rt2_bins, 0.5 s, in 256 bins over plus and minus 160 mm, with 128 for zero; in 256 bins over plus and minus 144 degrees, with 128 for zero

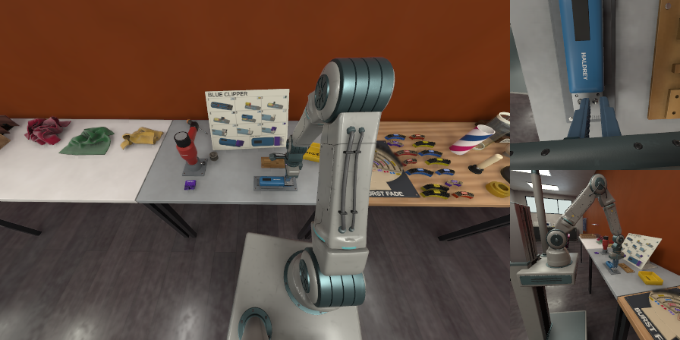R 472 79 46, 0 1 -100, 98 18 0, 13. Base. Camera -4 162 729, 58 9 -81, 16 -99 0

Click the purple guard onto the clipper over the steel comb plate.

0 104 215 152 138 129 111 226 128 128 128
